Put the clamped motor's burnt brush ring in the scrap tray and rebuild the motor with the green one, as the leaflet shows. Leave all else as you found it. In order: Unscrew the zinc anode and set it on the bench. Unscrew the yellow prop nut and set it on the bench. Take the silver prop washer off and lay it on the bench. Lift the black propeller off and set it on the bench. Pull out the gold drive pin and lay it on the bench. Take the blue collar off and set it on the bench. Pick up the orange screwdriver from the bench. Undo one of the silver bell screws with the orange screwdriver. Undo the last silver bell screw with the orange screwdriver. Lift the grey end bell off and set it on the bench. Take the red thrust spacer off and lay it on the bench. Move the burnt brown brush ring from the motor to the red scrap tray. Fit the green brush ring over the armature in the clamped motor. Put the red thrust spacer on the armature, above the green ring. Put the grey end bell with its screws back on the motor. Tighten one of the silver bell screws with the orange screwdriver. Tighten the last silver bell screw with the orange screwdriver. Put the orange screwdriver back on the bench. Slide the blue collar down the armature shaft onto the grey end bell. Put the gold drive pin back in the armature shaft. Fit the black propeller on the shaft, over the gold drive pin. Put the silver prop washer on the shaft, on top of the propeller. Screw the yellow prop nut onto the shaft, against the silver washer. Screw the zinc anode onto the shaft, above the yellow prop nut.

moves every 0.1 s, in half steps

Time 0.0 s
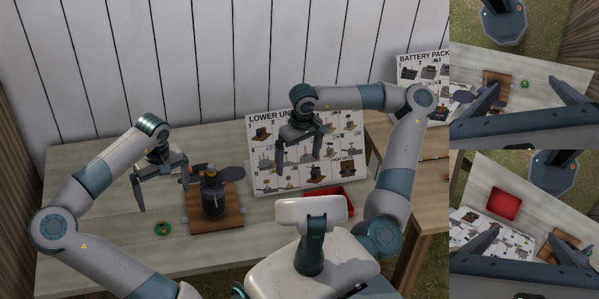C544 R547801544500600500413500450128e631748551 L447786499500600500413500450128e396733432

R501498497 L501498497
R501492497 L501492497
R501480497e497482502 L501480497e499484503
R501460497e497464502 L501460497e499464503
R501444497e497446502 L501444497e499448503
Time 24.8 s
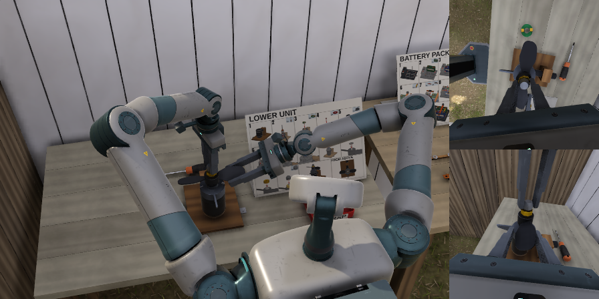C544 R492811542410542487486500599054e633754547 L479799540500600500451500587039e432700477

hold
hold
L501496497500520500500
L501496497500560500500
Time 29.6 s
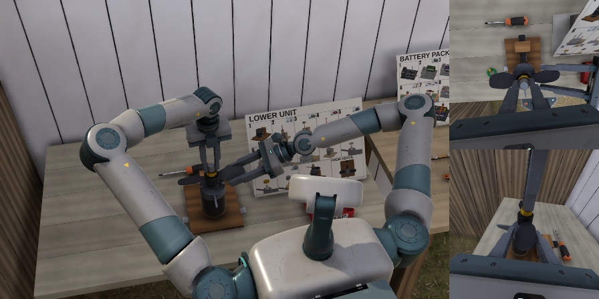C544 R492811542410542487486500599054e633754547 L479799541500600500593500536027e419718481

L501492497500356500500
L501492497500356500500
L501492497501356502500
L501492497501354502500
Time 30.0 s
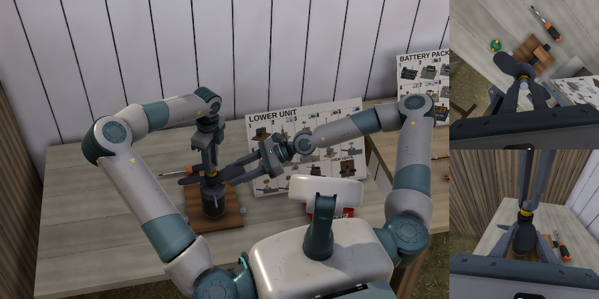C544 R492811542410542487486500599054e633754547 L479799541500600500536500593027e423710479

L501492497500354500500e541450490
L501492497500354500500
L501492497500376500500
L501492497500420500500
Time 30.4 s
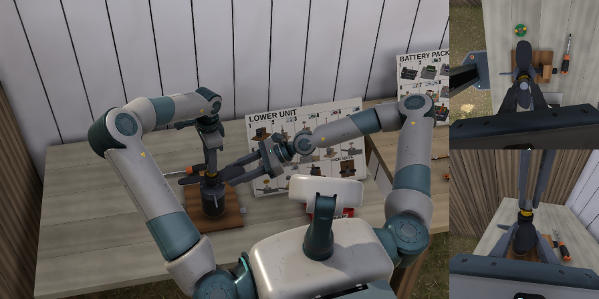C544 R492811542410542487486500599054e633754547 L479799541500600500460500591027e430702477

hold
hold
hold
hold
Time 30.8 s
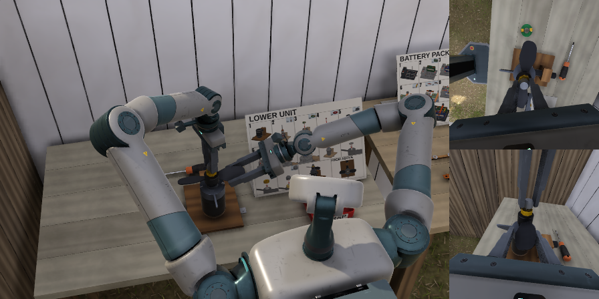C544 R492811542410542487486500599054e633754547 L479798541500600500451500587027e431700476

L501478497
L496458493500504500500
L480450484500520500500
L459460469500542500500
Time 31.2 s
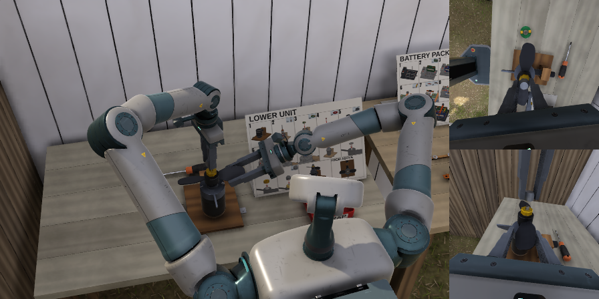C544 R492811542410542487486500599054e633754547 L478793540500600500456500590027e431699474

L432478453500570500500
L412492440500590500500
L398498430500604500500
L393504426499610503500
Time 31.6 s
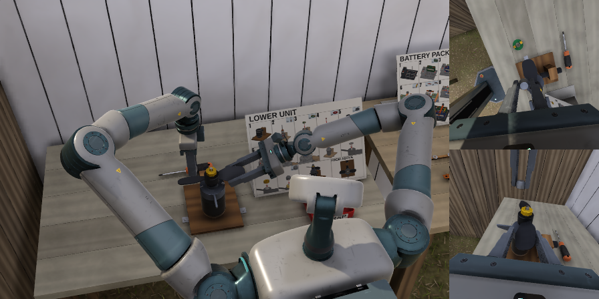C544 R492811542410542487486500599054e633754547 L466791532501600500498500600027e416704464

L397512428499612503500e403564427
L404526436499614503500e415568434
L416544442498614501500e424574444
L427564449498614501500e432578453
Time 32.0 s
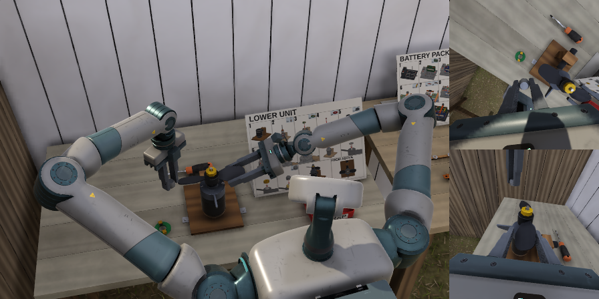C544 R492811542410542487486500599054e633754547 L447796519500600500566500575027e400716452

L439586456498614501500e441582467
L449600464501614502500e449582473
L455610467500614500500e455584479
L459614469500612500500e459586481
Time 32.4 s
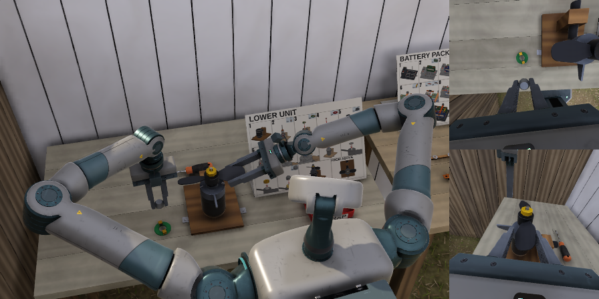C544 R492811542410542487486500599054e633754547 L438813513500600500598500519027e390729446

L459616469500612500500e464582480
L457618470500612500500e464590478
L459618469500612500500e468592476
L460614471500608500500e472586475
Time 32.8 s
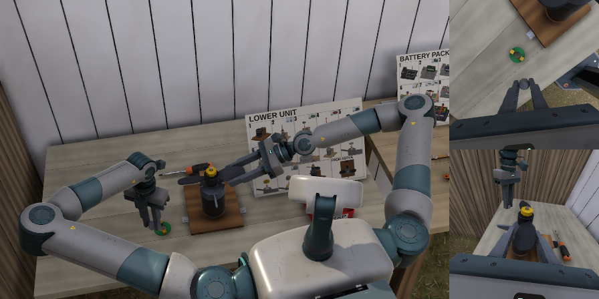C544 R492811542410542487486500599054e633754547 L432831509500600499593500463027e384744442

L468606476503592501500e482570483
L475596480503572501500e489550490
L487588487501542502500e493544500
L494580494500520500500e495550508
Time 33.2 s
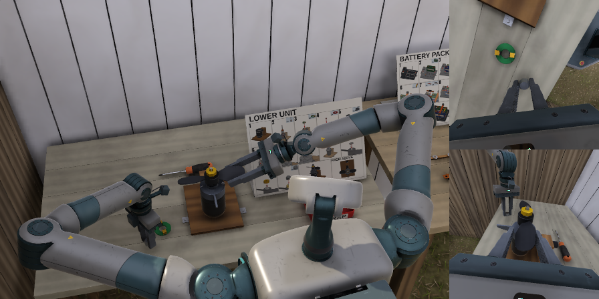C544 R492811542410542487486500599054e633754547 L427849506500600500567500426027e382754439

L498564497500506500500e499546513
L502546499
L503524498
hold
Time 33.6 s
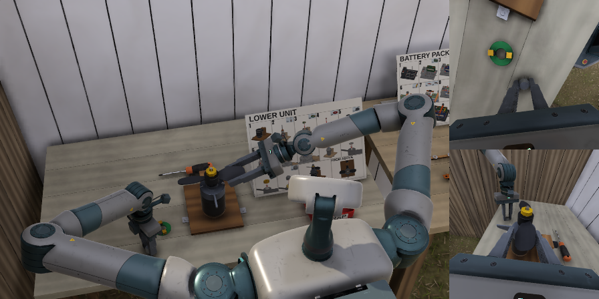C544 R492811542410542487486500599054e633754547 L426858506500600500565500424027e381760440

hold
hold
L502500499500500500512
hold
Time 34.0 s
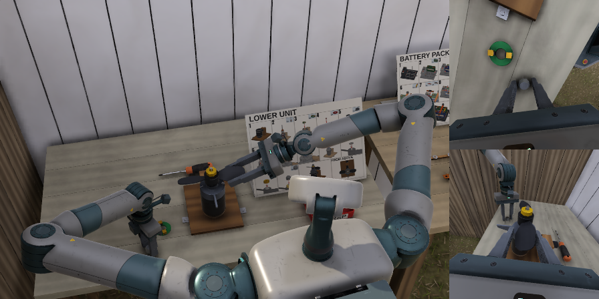C544 R492811542410542487486500599054e633754547 L426858506500600500565500424039e381760440

L502500499
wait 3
L502494499
L502474499
L503450498500502500500
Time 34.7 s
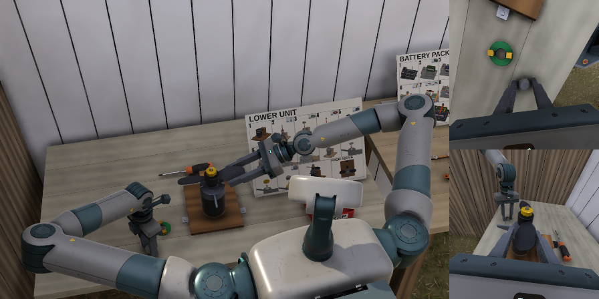C544 R492811542410542487486500599054e633754547 L427858506500600500565500424039e381760440

L508420502500516500500
L516400506500534500500
L525388513498564501500e509454513
L533384519498588501503e514448526
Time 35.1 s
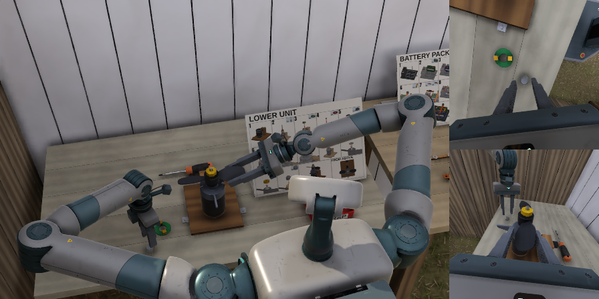C544 R492811542410542487486500599054e633754547 L428843507500600501551500414039e381755438

L541384524498606501500e519440533
L543382527498612501500
L545382526500614500500
L545380526500616500500
